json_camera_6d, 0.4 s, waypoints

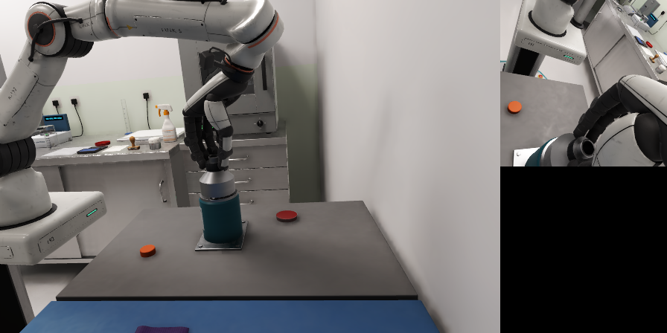R -84 -13 722, 9 96 27, -76 -11 64, 32, tips 18 38 176, 30 89 177, 6 93 177, -17 87 173, -39 90 155. Base. Camera 370, -8 -96 -28
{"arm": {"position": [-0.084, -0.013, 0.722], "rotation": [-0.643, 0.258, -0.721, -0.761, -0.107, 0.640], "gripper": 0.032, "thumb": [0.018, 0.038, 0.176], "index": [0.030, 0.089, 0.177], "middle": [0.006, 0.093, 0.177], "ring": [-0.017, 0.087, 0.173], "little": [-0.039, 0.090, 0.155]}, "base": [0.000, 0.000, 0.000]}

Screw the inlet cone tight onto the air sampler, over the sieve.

{"arm": {"position": [-0.085, -0.012, 0.723], "rotation": [-0.817, 0.229, -0.529, -0.569, -0.177, 0.803], "gripper": 0.017, "thumb": [0.023, 0.063, 0.169], "index": [0.029, 0.081, 0.175], "middle": [0.006, 0.086, 0.175], "ring": [-0.017, 0.087, 0.173], "little": [-0.039, 0.090, 0.155]}, "base": [0.000, 0.000, 0.000]}
